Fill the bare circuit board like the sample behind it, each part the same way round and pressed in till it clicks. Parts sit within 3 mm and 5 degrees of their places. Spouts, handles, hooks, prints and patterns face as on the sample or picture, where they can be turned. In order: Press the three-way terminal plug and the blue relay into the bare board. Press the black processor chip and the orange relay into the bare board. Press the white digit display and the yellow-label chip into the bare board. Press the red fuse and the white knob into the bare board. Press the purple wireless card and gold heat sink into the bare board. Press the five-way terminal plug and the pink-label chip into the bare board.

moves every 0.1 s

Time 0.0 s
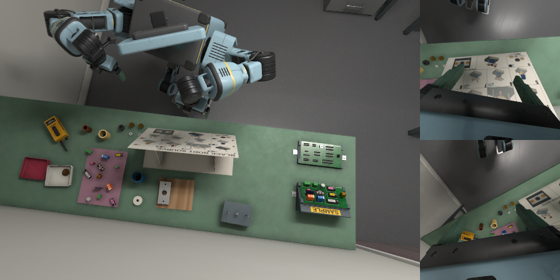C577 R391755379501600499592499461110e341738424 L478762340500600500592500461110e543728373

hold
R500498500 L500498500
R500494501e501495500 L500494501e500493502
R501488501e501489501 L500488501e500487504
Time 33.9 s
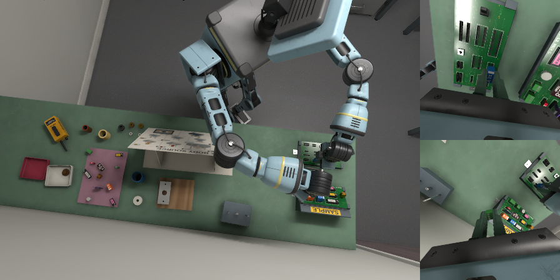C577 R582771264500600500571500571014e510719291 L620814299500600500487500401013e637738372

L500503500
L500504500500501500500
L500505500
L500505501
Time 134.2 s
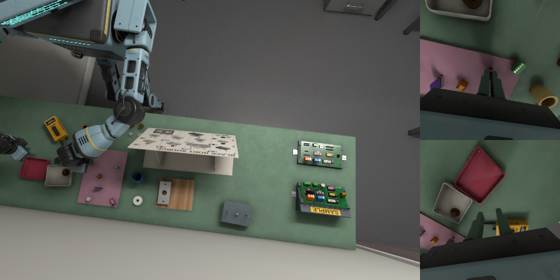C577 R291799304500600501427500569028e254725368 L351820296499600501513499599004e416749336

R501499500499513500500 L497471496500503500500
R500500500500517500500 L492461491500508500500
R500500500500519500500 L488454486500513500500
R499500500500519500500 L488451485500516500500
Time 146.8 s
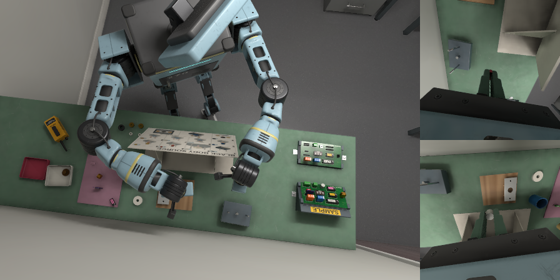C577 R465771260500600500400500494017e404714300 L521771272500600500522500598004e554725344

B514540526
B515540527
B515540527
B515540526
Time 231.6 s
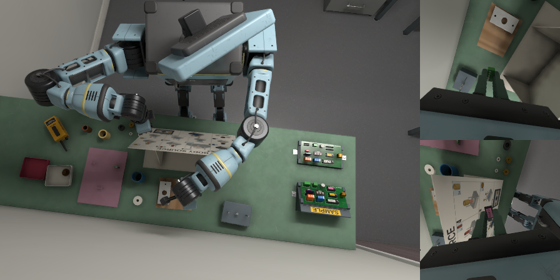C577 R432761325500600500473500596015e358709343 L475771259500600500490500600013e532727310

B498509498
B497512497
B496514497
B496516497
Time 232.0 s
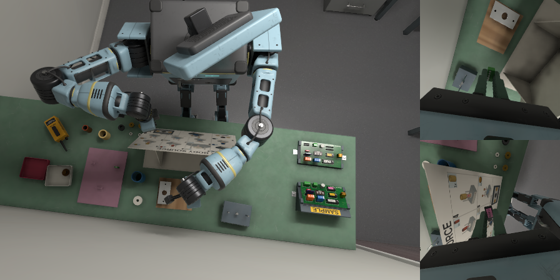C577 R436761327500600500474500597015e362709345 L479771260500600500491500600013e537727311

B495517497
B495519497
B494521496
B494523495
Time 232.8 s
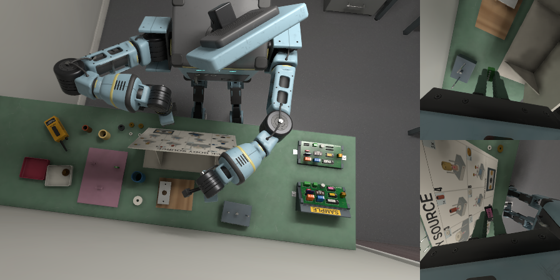C577 R454761333500600500477500597015e381709353 L495771265500600500493500600013e554727315

B492530494
B492532494
B491534493
R501500500 B490535493
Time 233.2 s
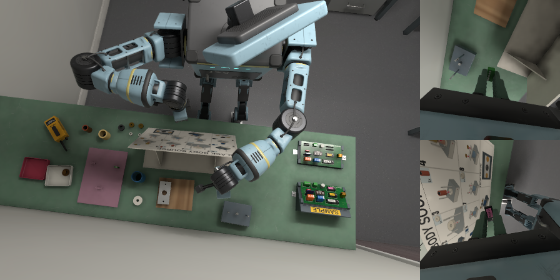C577 R467761337500600500478500598015e394709358 L507771268500600500495500600013e566727317

B490535493
B490536493
B490537493
B490538493
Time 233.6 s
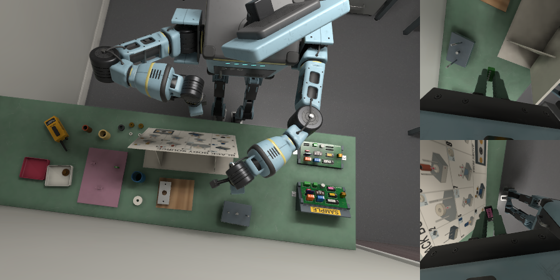C577 R481761342500600500480500598015e409709364 L519771272500600500497500600013e580727319

B490539493
B490539492
B489540492
B489541492
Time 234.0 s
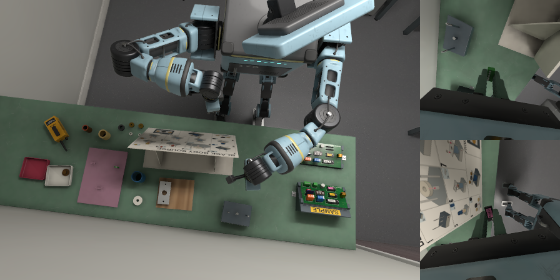C577 R497761346500600500483500598015e425709370 L534771276500600500500500600013e595727321

B489541492
B489541492
B489541492
B489541492
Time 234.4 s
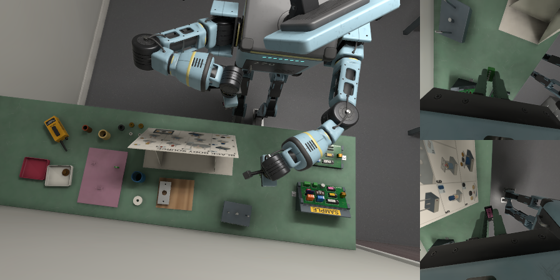C577 R514761351500600500485500599015e442709376 L549771279500600500502500600013e611727323

B489540493
B489539493
B489540492
B490539492
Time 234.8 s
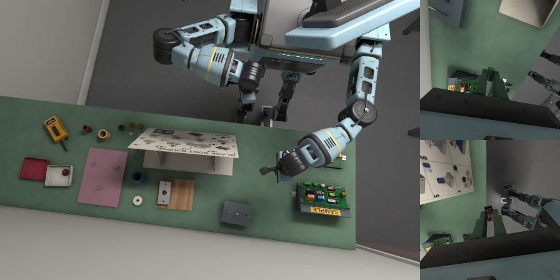C577 R530761354500600500487500599015e459709382 L563771282500600500504500600013e627727325

B490539493
B490538493
B490537493
B490536493
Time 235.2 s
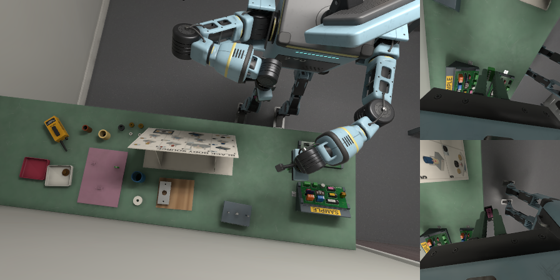C577 R544761357500600500489500599015e475709387 L576771284500600500506500600013e642727326

B490535493
B491534493
B491533493
B492532494
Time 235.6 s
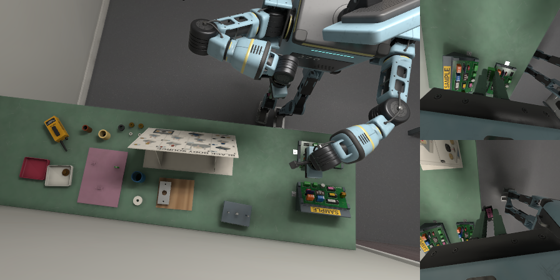C577 R560761360500600500492500600015e490709391 L590771287500600500509500600013e655727327

B492530495
B492529495
B492527495
B493525495
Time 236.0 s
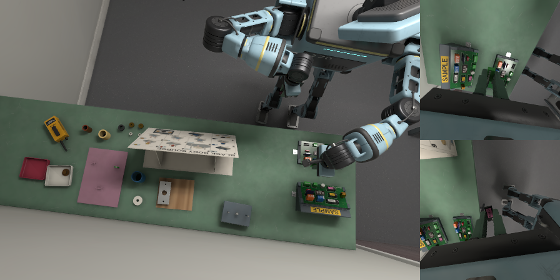C577 R572761362500600500493500600015e502709394 L601771288500600500510500599013e667727327

B494524495
B494522495
B495520496
B495518497
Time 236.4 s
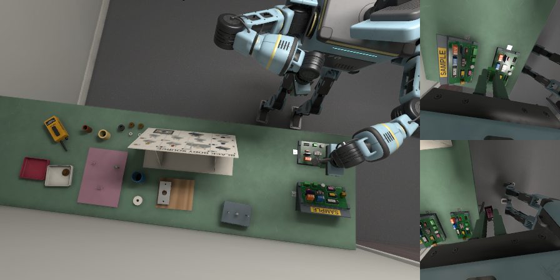C577 R581761363500600500495500600015e512709396 L609771289500600500512500599013e675727327

B495516497
B496514497
B497513497
B497511498
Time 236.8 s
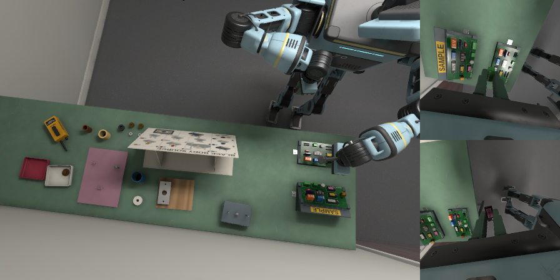C577 R587761365500600500495500600015e518708398 L614771290500600500513500599013e681727327

B498508499
B499506499
B499504499
hold
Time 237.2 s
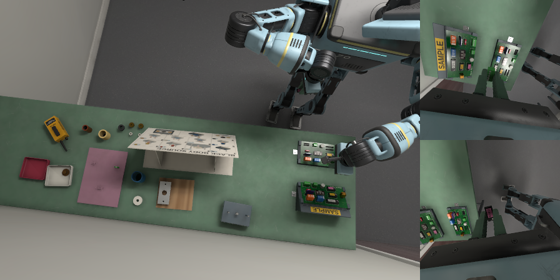C577 R590761365500600500496500600015e521708398 L617771290500600500513500599013e683727327

hold
hold
hold
hold
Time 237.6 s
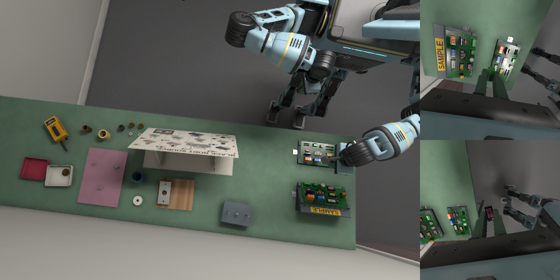C577 R589761365500600500496500600015e521709398 L616771290500600500513500599013e683727327

R502500498 L503500499
R504500496 L506500498
R509500492500501500500 L511500496
R513500488500502500500 L516500495
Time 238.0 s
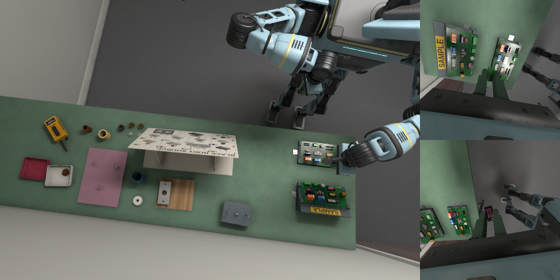C577 R591761363500600500497500600015e523708396 L619771289500600500513500599013e686727326

R517500483500502500500 L523500493
R521501479500502500500 L528500491
R525502475500502500500 L533500489
R527503474500502500500 L536500488
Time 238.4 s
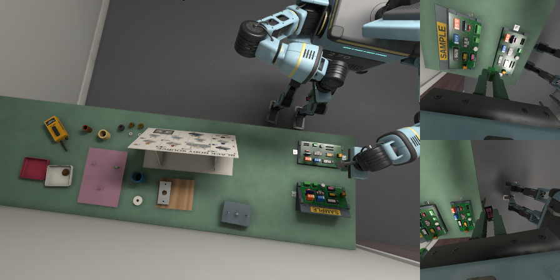C577 R600762354500600500500500600015e531706385 L631771285500600500513500599013e697728323

R528508473499502499500 L537500488
R528513473499502499500 L536500488
R527520473500502500500e528505472 L536500488
R528526472500502500500e530507473 L537501488
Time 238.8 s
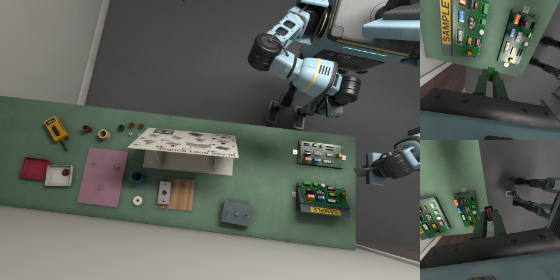C577 R612767342500600500503500600015e543707373 L647771280500600500513500599013e711729321

R528531473499502500500 L537504488
R528536473499502500500 L538509488
R527538473499502499500 L537513487
R527539473499502499500 L536519488
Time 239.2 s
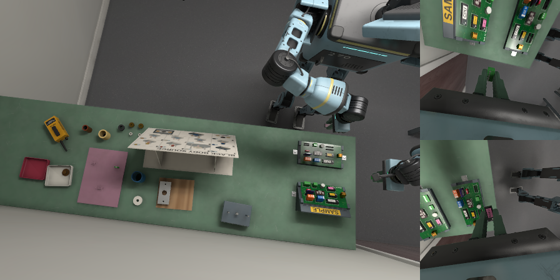C577 R624782330500600500506500600015e556714362 L663775274500600500513500599013e723731322

R527539474500502500500 L534525489
R526538475500502500500 L531527489
R522539478499502499500 L526525491
R519539481499503499500 L520521493500499500500
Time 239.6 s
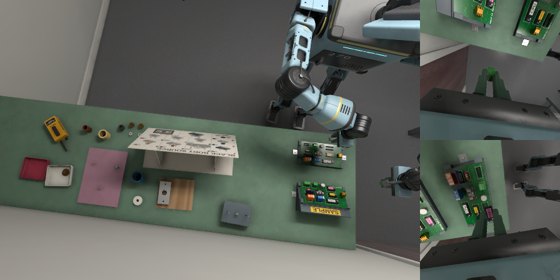C577 R635799319500600500509500600015e570725354 L676786270500600500513500599013e732737323

R514535486 L513514496
R510531490 L508508497
R506526494500501500500 L504504499
R502520497
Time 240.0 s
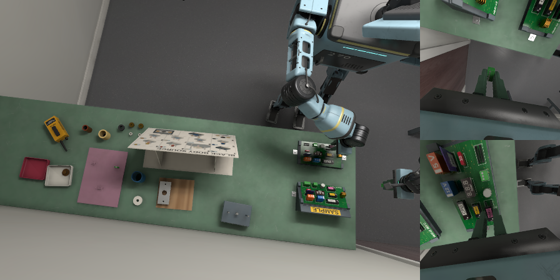C577 R639811314500600500511500599015e577734351 L680790268500600500512500599013e735739324

R500513499
R500508500
hold
hold
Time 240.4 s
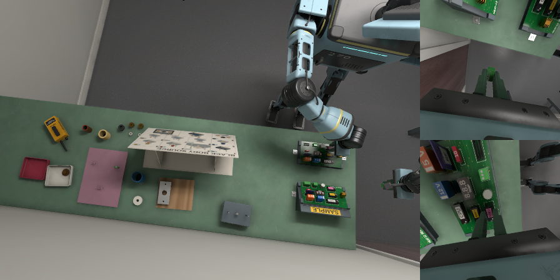C577 R640817314500600500512500599015e578737351 L680790268500600500512500599013e735739324

hold
R500502501
R499503502
R499504502
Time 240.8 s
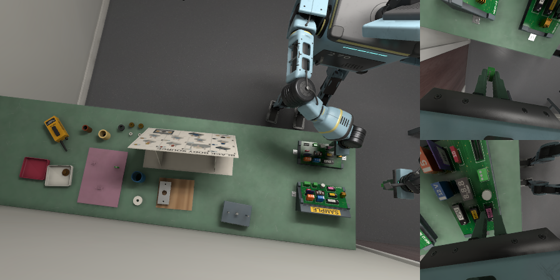C577 R640817314500600500512500599015e578737351 L680790268500600500512500599013e735739324

R500503500
R500504500
R500504500
hold
hold
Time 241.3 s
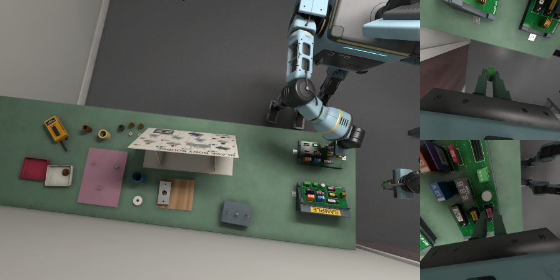C577 R640818314500600500512500599015e578738351 L680790269500600500512500599013e735739324

R500508501
R499513501500500501500
R498518502501500501500
R498521502
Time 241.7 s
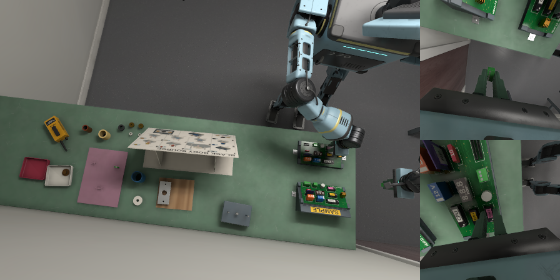C577 R640819314500600500512500599015e578738351 L680790269500600500512500599013e735739324

R498520502
hold
hold
hold
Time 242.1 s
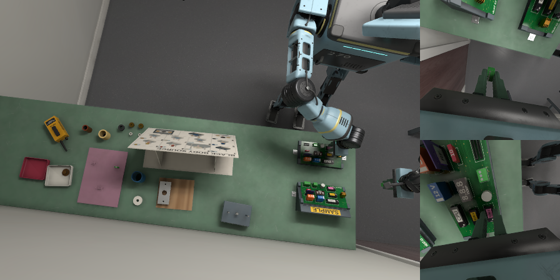C577 R640819314500600500512500599015e578739351 L680790269500600500512500599013e735739324

R498513502
R499506501
R499501501500500500500
R500498501
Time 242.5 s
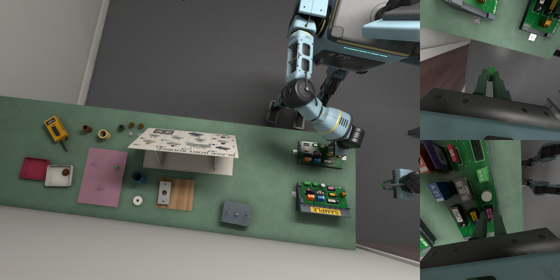C577 R640819314500600500512500599015e578738351 L680790268500600500512500599013e735739324

R500497500
hold
hold
hold
R500500500
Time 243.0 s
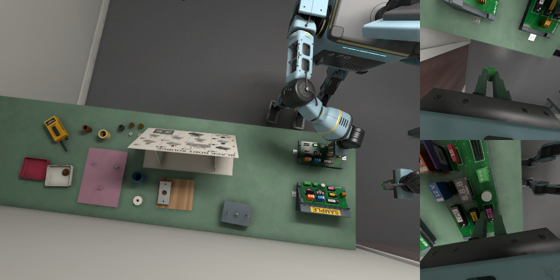C577 R640819314500600500512500599015e578738351 L680790268500600500512500599013e735739324

hold
hold
hold
hold
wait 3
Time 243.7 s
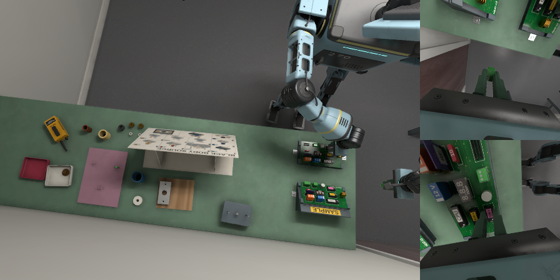C577 R640819314500600500512500599015e578738351 L680790268500600500512500599013e735739324

R500500500500500500510
R500500500500500500506
hold
R500497500 L497500502
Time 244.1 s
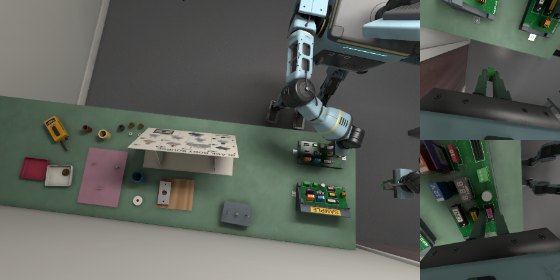C577 R640819314500600500512500599021e578738351 L680790269500600500512500599013e735739324

R500491501 L494500505
R497482501 L487500510
R494473502 L479500516
R487468503 L470500522
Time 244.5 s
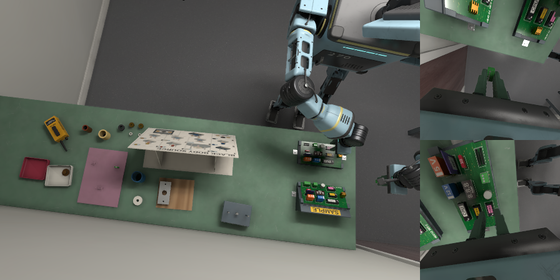C577 R638810315500600500512500599021e576734351 L673790274500600500512500599013e734739323

R478467506500500500540 L463500527
R467472509 L459501531
R458481512 L457500532501501500500
R453491514 L458500531
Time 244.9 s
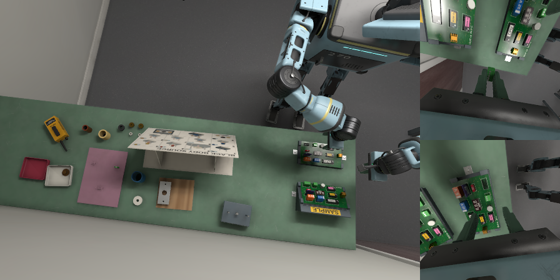C577 R623799319500600499512501599061e562726356 L656790287500600500513500599013e726739322

R450497514 L458500531
R450500514 L459500531
R449500514501500501500e461495526 L458500531
R449500514 L458502531
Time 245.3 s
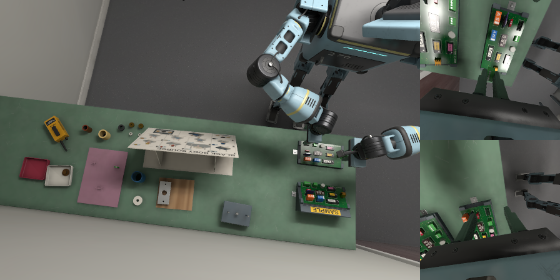C577 R601799326500600500512500599061e543724366 L638790301500600501513499599013e714740321

R450500514 L458504531
R450501515 L459512531
R449500514 L460520531
R451500514 L465531527
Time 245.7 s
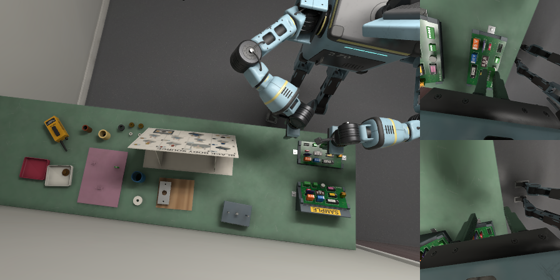C577 R579799332500600500512500599061e527725381 L620796315500600501513499599013e699742322

R453500514e475501534 L471541521
R460500511e481500529 L480543514
R470500508 L489538509
R481499505 L495528504
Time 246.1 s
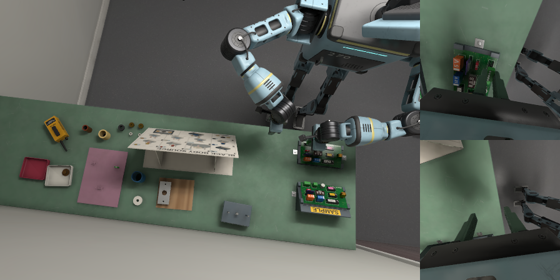C577 R564799337501600500512500599061e518725394 L612813321500600501513499599013e690751325

R490500503 L499519501
R496500501 L500509500
L500503500
hold
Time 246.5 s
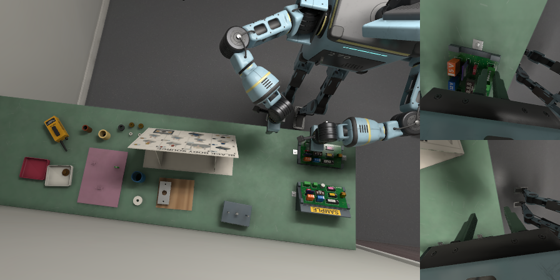C577 R562799337500600500512500599061e517726396 L612817321500600501513499599013e689754326

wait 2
L500501500
hold
L499503500
L499503500
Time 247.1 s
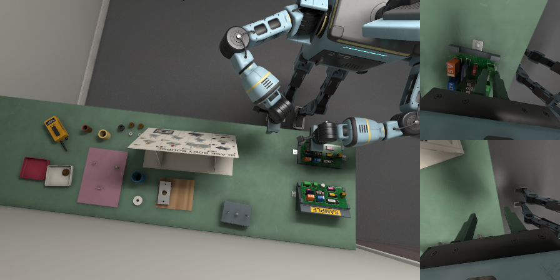C577 R562799337500600500512500599061e517726396 L612818321500600501513499599013e689755326

L500504500
L501505500500500499500
hold
L500502500
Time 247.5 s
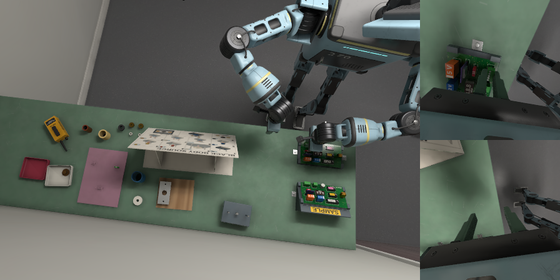C577 R562799337500600500512500599061e517726396 L612819321500600501513499599013e689755326

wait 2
L501508500
L501513500
L502518500500500499500
L503522500
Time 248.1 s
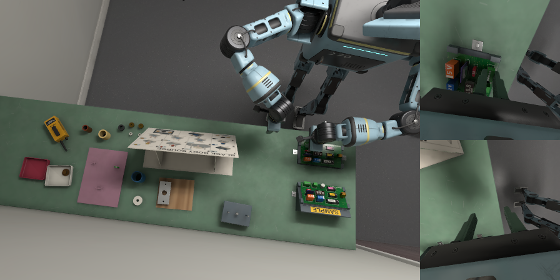C577 R563799338500600500512500599061e517726396 L612819321500600500513500599013e689755326

L503523500501500498500
hold
hold
hold
L502512500
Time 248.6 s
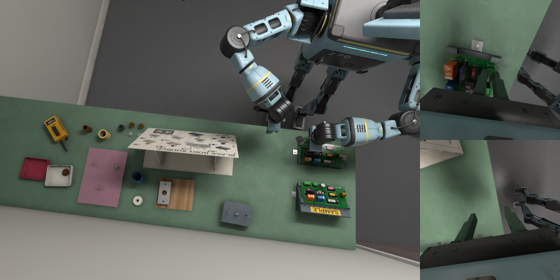C577 R562799338500600500512500599061e517726396 L612820321500600500513500599013e688756327

L501505500500500500500
L500501500
L500498500
L500497500
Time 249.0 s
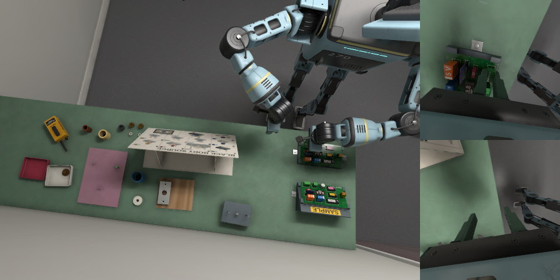C577 R562799337500600500512500599061e517726396 L612820321501600500513500599013e689756326

hold
hold
hold
L500500500
hold
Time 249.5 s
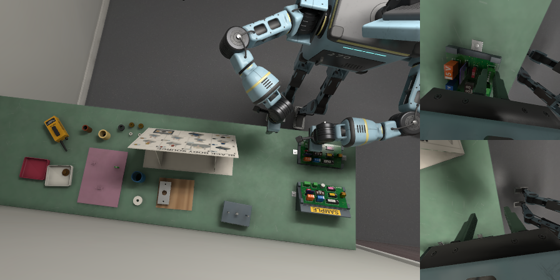C577 R562799337500600500512500599061e517726396 L612820321501600500513500599013e689755326

hold
hold
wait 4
L500500500500500500510
L500500500500500500506
